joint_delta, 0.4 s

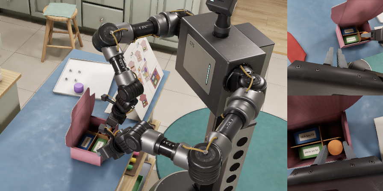R joints 97 -3 -129 109 -73 -18 64, 494 -127 66, 31 -27 -91, -67 -74 0, 48. L joints 82 38 -89 101 -48 -4 -98, 604 104 177, 25 -59 -77, -92 -40 0, 13. Torso joints 791. Base. Camera 1001 1154 1365, -37 -69 -62, -91 42 7

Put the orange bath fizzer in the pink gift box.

R486498494482505493489498 B500500500
